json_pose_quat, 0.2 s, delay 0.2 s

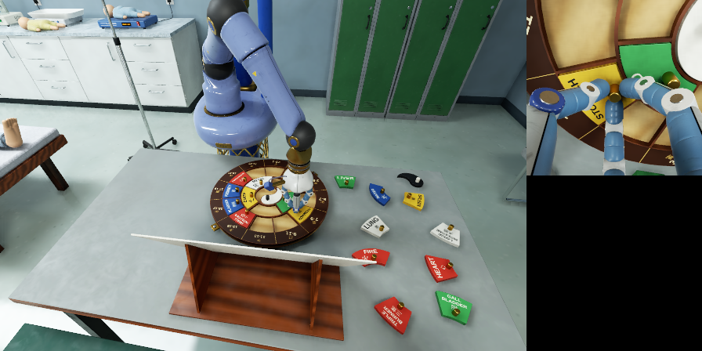R 424 319 38, 1 0 -100, -100 -4 -1, 11, tips 0 -14 147, 13 7 147, -11 6 147. Base. Camera 1004 338 659, -74 -15 -65, -17 98 -3
{"arm": {"position": [0.424, 0.319, 0.038], "rotation": [0.005, -0.721, 0.693, -0.003], "gripper": 0.011, "thumb": [0.000, -0.014, 0.147], "index": [0.013, 0.007, 0.147], "middle": [-0.011, 0.006, 0.147]}, "base": [0.000, 0.000, 0.000]}

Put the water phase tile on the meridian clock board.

{"arm": {"position": [0.421, 0.325, 0.058], "gripper": 0.029, "thumb": [0.000, -0.022, 0.146], "index": [0.020, 0.011, 0.147], "middle": [-0.019, 0.011, 0.147]}}
